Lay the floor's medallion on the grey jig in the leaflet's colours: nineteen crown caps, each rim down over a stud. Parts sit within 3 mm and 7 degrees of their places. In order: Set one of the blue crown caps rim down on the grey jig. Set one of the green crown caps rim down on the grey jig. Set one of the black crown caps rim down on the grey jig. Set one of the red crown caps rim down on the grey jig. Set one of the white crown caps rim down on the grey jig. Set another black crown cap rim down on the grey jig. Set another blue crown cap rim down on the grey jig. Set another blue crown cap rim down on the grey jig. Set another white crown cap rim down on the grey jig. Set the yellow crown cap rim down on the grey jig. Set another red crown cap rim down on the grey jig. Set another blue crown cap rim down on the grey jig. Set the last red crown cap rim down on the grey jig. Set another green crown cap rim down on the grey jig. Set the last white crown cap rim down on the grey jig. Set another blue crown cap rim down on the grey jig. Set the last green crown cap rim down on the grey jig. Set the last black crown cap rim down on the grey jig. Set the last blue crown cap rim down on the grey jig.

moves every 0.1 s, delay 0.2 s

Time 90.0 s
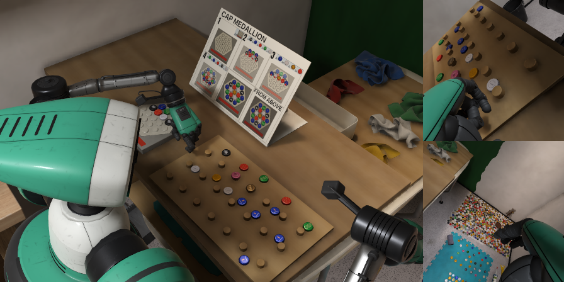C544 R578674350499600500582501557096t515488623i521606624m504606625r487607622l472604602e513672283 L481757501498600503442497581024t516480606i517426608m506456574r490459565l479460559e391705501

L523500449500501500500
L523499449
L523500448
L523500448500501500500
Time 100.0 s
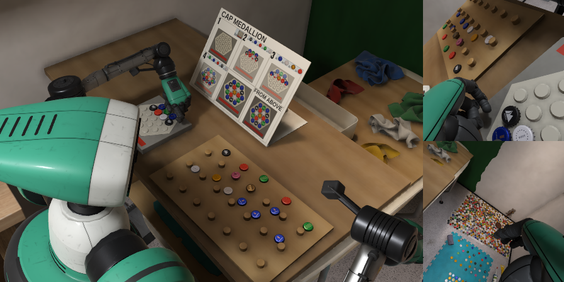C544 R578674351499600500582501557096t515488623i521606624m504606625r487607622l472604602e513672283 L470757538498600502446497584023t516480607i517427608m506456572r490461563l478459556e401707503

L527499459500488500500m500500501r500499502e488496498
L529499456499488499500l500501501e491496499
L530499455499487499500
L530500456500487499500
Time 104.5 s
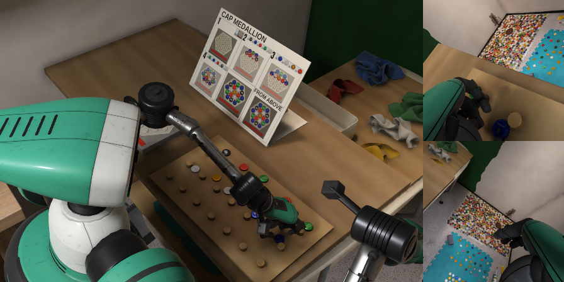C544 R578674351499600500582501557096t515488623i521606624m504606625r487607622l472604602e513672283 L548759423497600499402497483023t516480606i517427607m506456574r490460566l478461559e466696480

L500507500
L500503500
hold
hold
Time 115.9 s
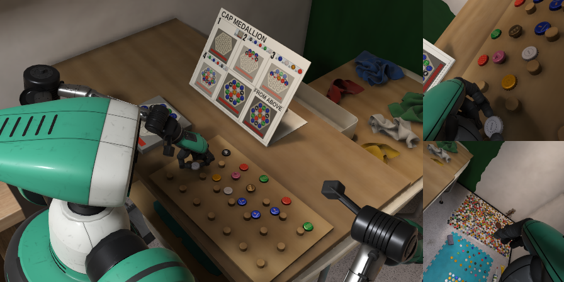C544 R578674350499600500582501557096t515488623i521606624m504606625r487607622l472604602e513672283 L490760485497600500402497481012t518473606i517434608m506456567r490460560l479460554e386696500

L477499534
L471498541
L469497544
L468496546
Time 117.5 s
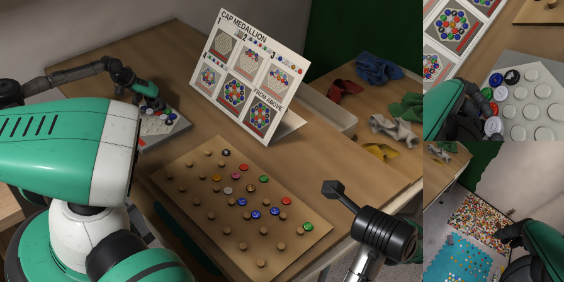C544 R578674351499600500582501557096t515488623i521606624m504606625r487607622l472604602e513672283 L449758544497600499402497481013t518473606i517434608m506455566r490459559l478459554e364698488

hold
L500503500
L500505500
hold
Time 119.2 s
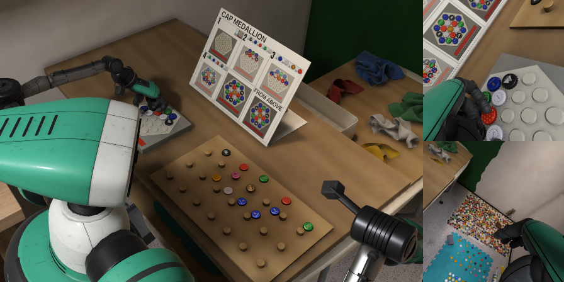C544 R577674350500600500582501557096t515488623i521606624m504606625r487607622l472604602e513672283 L451757541497600500401497484023t517480606i517428607m506457571r490460561l478459556e364698488

L533499461500513500500t500499500r500500502
L535500459500514500500m500500501r500499502l501502503
L534500458500515500500r500499502
L534500458499514500500l500501501
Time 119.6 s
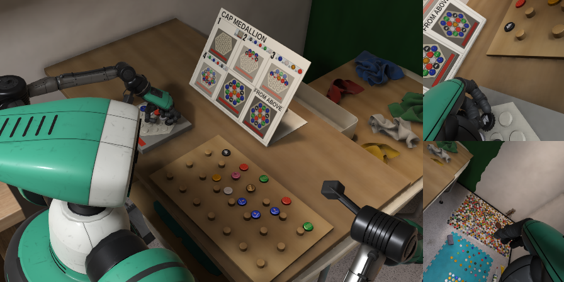C544 R578674350499600500582501557096t515488623i521606624m504606625r487607622l472604602e513672283 L463757527497600501400497501023t517480606i517427607m506457574r490461564l478459557e367697490

L535499458499514500500
L535500458500514500500
L535500458500514499500l501500500e528495515
L535500459500514499500e532491515
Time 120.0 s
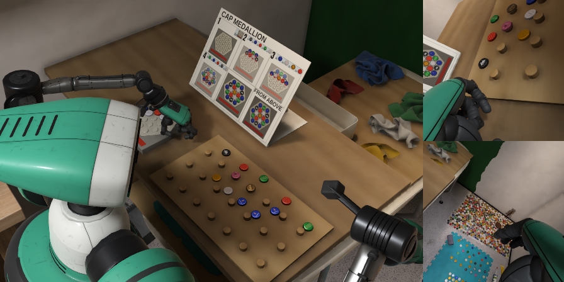C544 R578674351500600500582501557096t515488623i521606624m504606625r487607622l472604602e513672283 L477757510497600501402497521023t517479606i517427607m506457574r490460566l478461559e375697495

L535499459500514499500e534492513
L534500459500514500500e539494513
L533500459499514500500e540496510
L531500463500513500500e540497508
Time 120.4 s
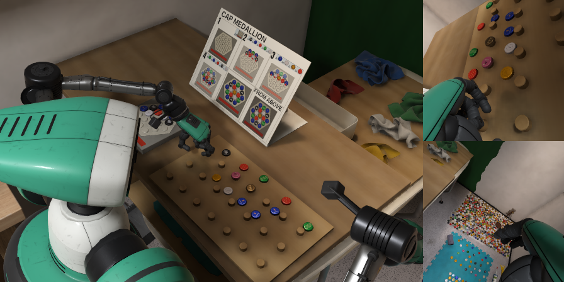C544 R578674350499600500582501557096t515488623i521606624m504606625r487607622l472604602e513672283 L490757495498600502407497538023t517479606i517427607m506456574r490460566l479461559e388694501

L527499467500511499500e534497505
L519506476500508499500e528500503
L513507485500505499500
L506507492
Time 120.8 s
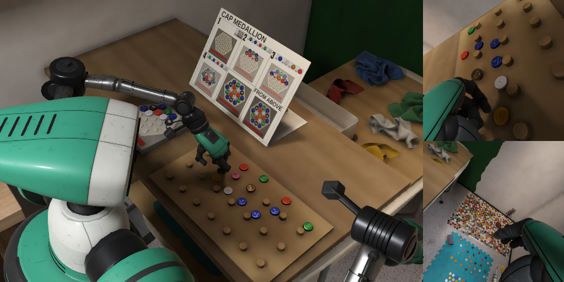C544 R578675350499600500582501557096t515488623i521606624m504606625r487607622l472604602e513672283 L504757479498600502417497555023t517479606i517427607m506456574r490460566l479461559e404693504

L502503497499501500500
hold
L500499500500500500500
hold
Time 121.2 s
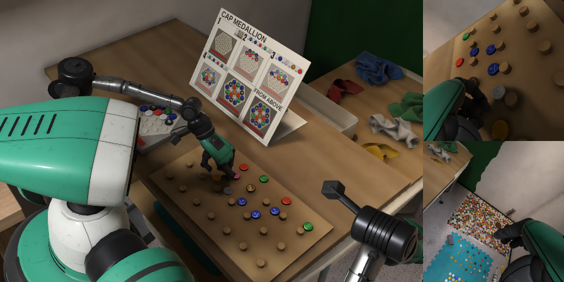C544 R578674351499600500582501557096t515488623i521606624m504606625r487607622l472604602e513672283 L506759476498600501419497558023t517479606i517427607m506456574r490460566l479461559e409693505

hold
L499508500
L499515500
L499515500
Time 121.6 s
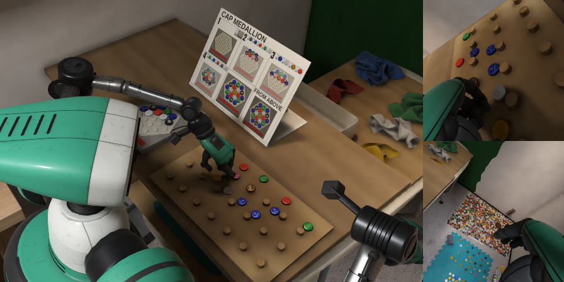C544 R578674350499600500582501557096t515488623i521606624m504606625r487607622l472604602e513672283 L506759476498600502418497558023t517479606i517427607m506456574r490460566l479461559e409693505

L500508500
L500503500
hold
Li500499501
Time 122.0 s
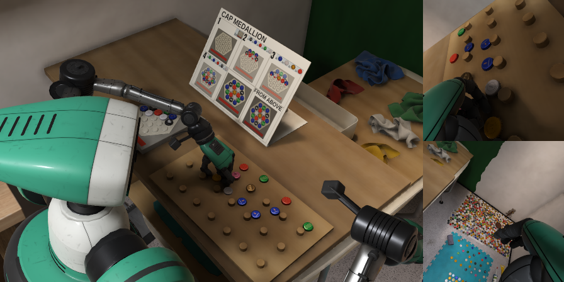C544 R578674351499600500582501557096t515488623i521606624m504606625r487607622l472604602e513672283 L506764476498600502418497558022t517479606i517427607m506456574r490460566l479461559e409695505

hold
hold
Lt500495500i500505500
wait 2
Lt501498500i501504500
Li501504500
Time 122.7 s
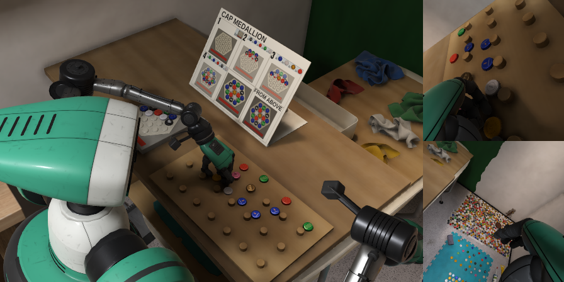C544 R578674350499600500582501557096t515488623i521606624m504606625r487607622l472604602e513672283 L506764476498600502418497558019t517477606i517429607m506456574r490460566l479461559e409695505

Lt500498500i500504500
L500500500t500497500i500504500
Lt499500500i500501500
Lt500498499i500502499m500500497r500500498l500500498
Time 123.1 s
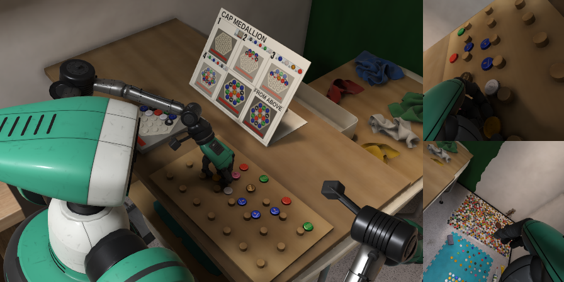C544 R578674350499600500582501557096t515488623i521606624m504606625r487607622l472604602e513672283 L506764476498600502418497558013t517474606i518435607m506456574r490460566l479461559e409695505

Lr500500497
L500499500t501497499i501504499m500500497l500500497
L500497500m500500497r500500497
L500492500m500500497r500500497l500500498
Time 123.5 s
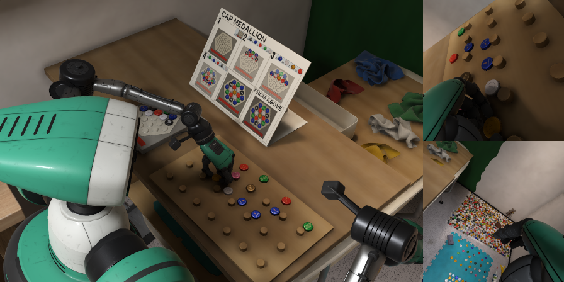C544 R578674350499600500582501557096t515488623i521606624m504606625r487607622l472604602e513672283 L506764476498600502418497558013t517473606i517435608m506456572r490460564l479461558e409695505

L500485500m500500497l500499498
L498484503
L494490510m500499498r499499498l500499499
L488496519
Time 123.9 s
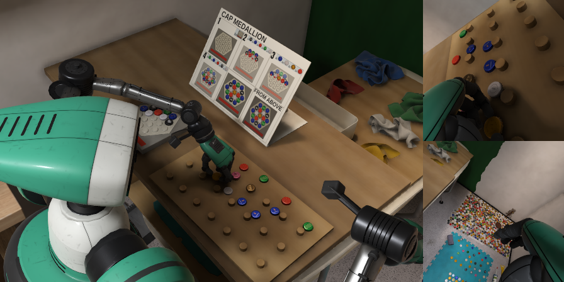C544 R578674351499600500582501557096t515488623i521606624m504606625r487607622l472604602e513672283 L506761476498600502418497558012t518473607i518435608m506456568r491460561l479460555e409694505

L481499529
L474499537
L468499540
L465499541
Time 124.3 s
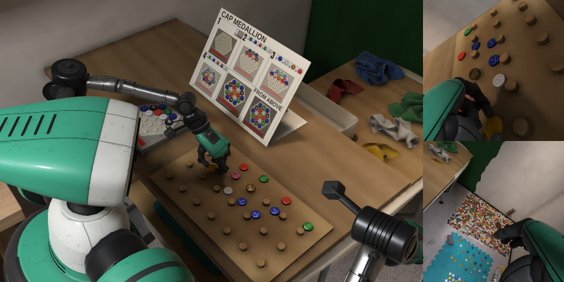C544 R578674350499600500582501557096t515488623i521606624m504606625r487607622l472604602e513672283 L502759483498600502418497558013t518473607i518435608m506455566r490459559l478459554e403694504

L464500541
L464498541
L464496541
L464495540
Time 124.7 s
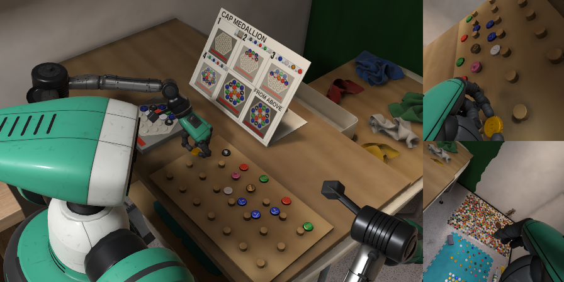C544 R578674350499600500582501557096t515488623i521606624m504606625r487607622l472604602e513672283 L488758499498600502418498558013t518473607i518435608m506455566r490459559l478459554e390696502

L465497540
L465499541500500500500
L464500541
L465500539
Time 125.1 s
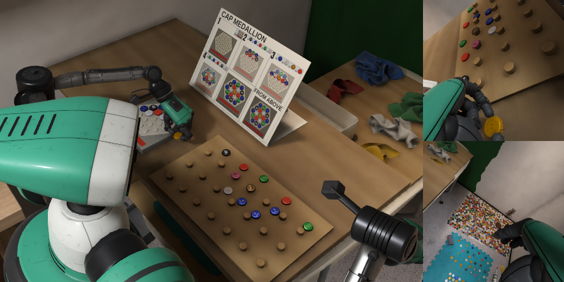C544 R578674350499600500582501557096t515488623i521606624m504606625r487607622l472604602e513672283 L473757516498600502418497558013t518473607i518435608m506455566r490459559l478459554e382696499

L467500537
L473501530
L481501522
L489501513
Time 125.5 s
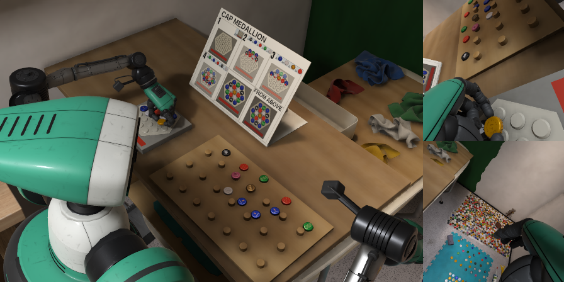C544 R578674351499600500582501557096t515488623i521606624m504606625r487607622l472604602e513672283 L461757530498600501418498558013t518473607i518435608m506455566r490459559l478459554e379696497

hold
L499500501
Lt498498498r500499500
hold
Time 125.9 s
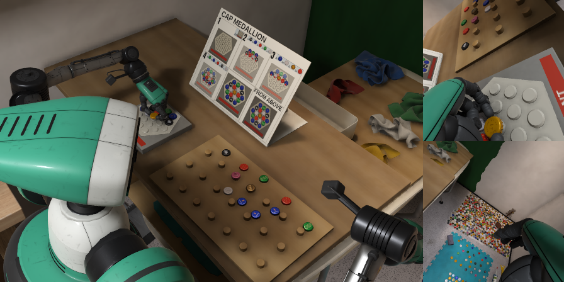C544 R578674351499600500582501557096t515488623i521606624m504606625r487607622l472604602e513672283 L453758538498600501418498558013t518473607i518435608m506455566r490459559l478459554e379696497

L500500500
L500503500
L500505499
L500504499
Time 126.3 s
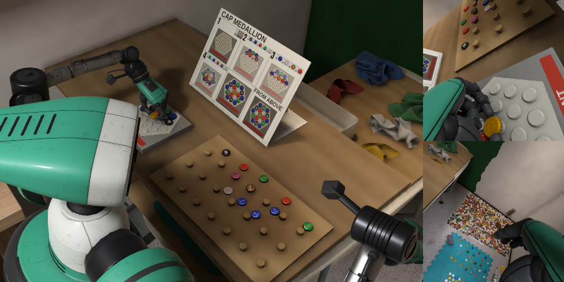C544 R578674350499600500582501557096t515488623i521606624m504606625r487607622l472604602e513672283 L454758538498600502418497558013t517473606i518434608m506455566r490458559l478459554e379696497

hold
L500500500
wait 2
Lt500499500i500502499
L500499500t500500501i500501500
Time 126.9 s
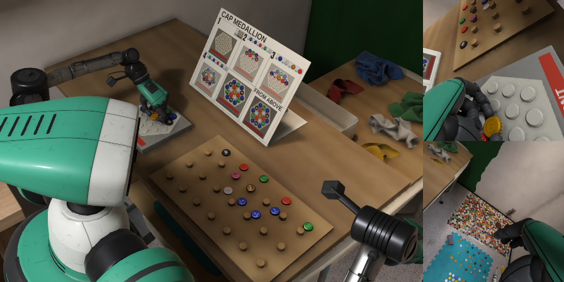C544 R578674350499600500582501557096t515488623i521606624m504606625r487607622l472604602e513672283 L454759538498600502418497558013t517473606i518434608m506455566r490458559l478459554e379697497

Lt500501500i500499500
L500498500t500502500i500498500
L500495500t499505500i499494500m500500502r500500502l500500501
L501493499t500506501i499493500m500501505r500502503l500500502
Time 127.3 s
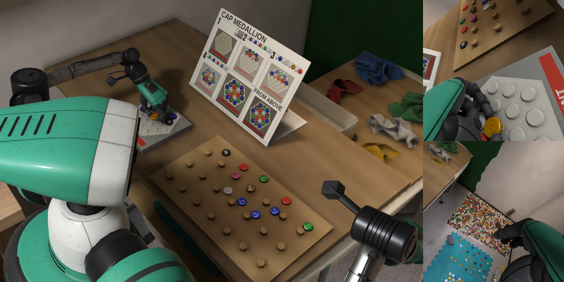C544 R578674350499600500582501557096t515488623i521606624m504606625r487607622l472604602e513672283 L454759538498600502418497558013t517473607i518434608m506455566r490458559l478459554e379697497

L505494496t500504499i499495499m500501505r500502503
L511497492t500502499m500501505r500501503l500500502
L521499486m500500503
L529500479500501500500r500500502l500500502
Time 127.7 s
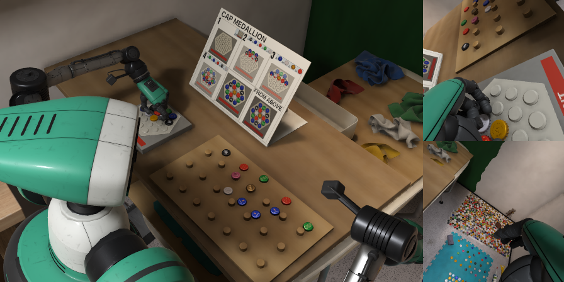C544 R578674351499600500582501557096t515488623i521606624m504606625r487607622l472604602e513672283 L454757538498600502418497558021t516479607i517428608m506456570r490460562l478459555e379696497

L537499474500502500500r500500502
L541499470500502500500m500500501
L544500469500502500500l501501501
L544500469500502499500l501502502
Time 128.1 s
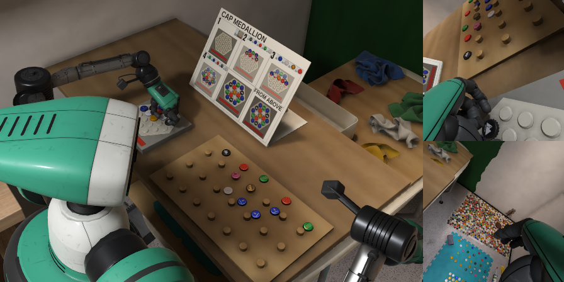C544 R578674351499600500582501557096t515488623i521606624m504606625r487607622l472604602e513672283 L465757530498600502419497559023t516480606i517427607m506456574r490460565l478459558e382697499

L545499469500502499500e526499508
L544499469500502500500
L544499468500502500500
L544500468
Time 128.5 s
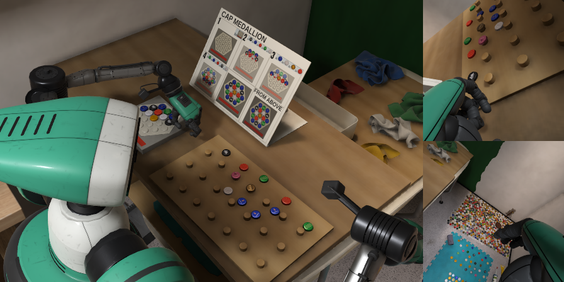C544 R578674351499600500582501557096t515488623i521606624m504606625r487607622l472604602e513672283 L483757517498600502421497561023t516480606i517427607m506457574r490460566l479461560e392697502

L544499469500502499500
L544499469500502499500e537498503
L544500469500502499500
L543499470
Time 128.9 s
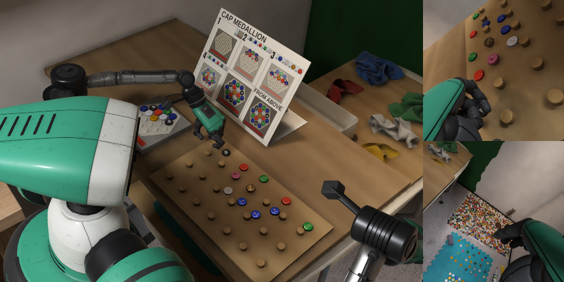C544 R578674351499600500582501557096t515488623i521606624m504606625r487607622l472604602e513672282 L501757505497600502423497563023t516480606i517427607m506457574r490460566l479461560e406698504

L540499472500502500500
L534500476
L525504482
L516508488
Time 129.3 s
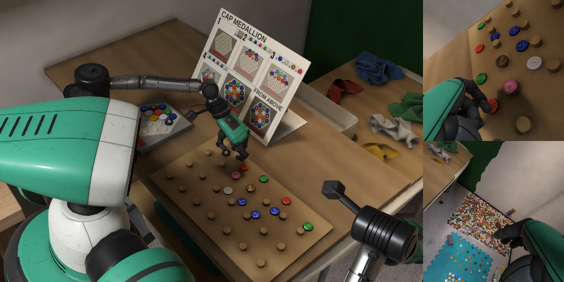C544 R578674351499600500582501557096t515488623i521606624m504606625r487607622l472604602e513672283 L519757492497600502424497565023t516480606i517427607m506457574r490460566l479461560e422698504

L508508494500501499500
hold
hold
hold
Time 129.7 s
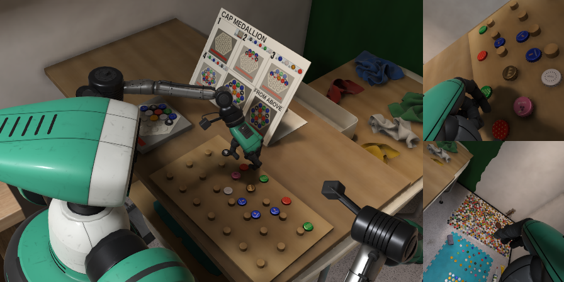C544 R578674350499600500582501557096t515488623i521606624m504606625r487607622l472604602e513672283 L526759487497600502425497566023t516480606i517427607m506457574r490460566l479461560e430699502

hold
L500507500e500499500
L500515500501499500500e501501499
L500515500
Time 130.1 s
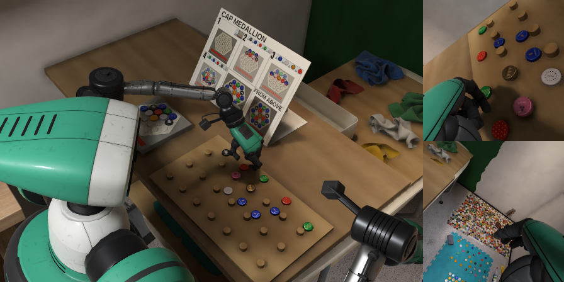C544 R578674350499600500582501557096t515488623i521606624m504606625r487607622l472604602e513672283 L527759487498600501425498566023t516480606i517427607m506457574r490460566l479461560e430699502

L500509500
hold
L500501499
hold
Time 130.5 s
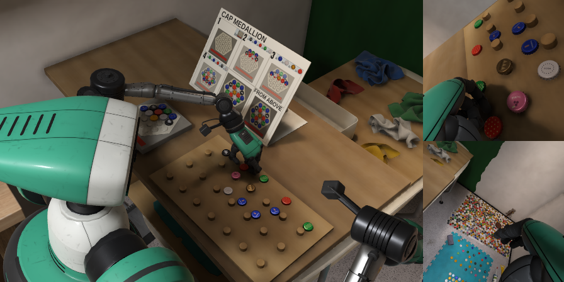C544 R578674351499600500582501557096t515488623i521606624m504606625r487607622l472604602e513672282 L527764487498600502425497566023t516480606i517427607m506457574r490460566l479461560e430700502

hold
Li500499501
Lt501495500i500504501
hold
Li501505500
Lt501498500i501505500
Li500505500
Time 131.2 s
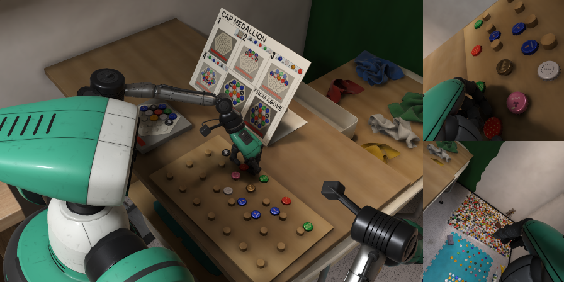C544 R578674350499600500582501557096t515488623i521606624m504606625r487607622l472604602e513672282 L527764487498600502425497566017t517476606i517431608m506457574r490460566l479461560e430700502

Lt500498500i500505500
Lt500497500i501505500
Lt499500500i500501500
Lt500498499i501502499m500500497r500499498l500499498
